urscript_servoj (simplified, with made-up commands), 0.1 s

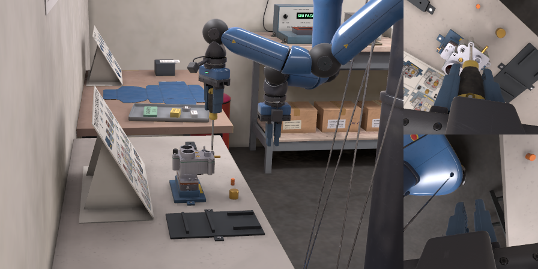R joints -25 -12 115 0 -103 -45, 333 -98 133, 0 -1 -100, 94 -33 0, 14. L joints -35 38 71 0 -109 -138, 543 -107 263, 0 0 -100, -13 99 0, 31. Torso joints 840. Base. Camera 1401 1511 746, -43 -85 -30, -89 45 2
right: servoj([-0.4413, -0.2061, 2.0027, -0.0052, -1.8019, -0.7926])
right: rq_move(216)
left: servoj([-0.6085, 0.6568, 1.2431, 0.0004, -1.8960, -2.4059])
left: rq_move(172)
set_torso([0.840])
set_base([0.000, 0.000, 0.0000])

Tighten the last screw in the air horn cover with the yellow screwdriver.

left: servoj([-0.6080, 0.6542, 1.2497, -0.0014, -1.9005, -1.9096])
left: rq_move(255)
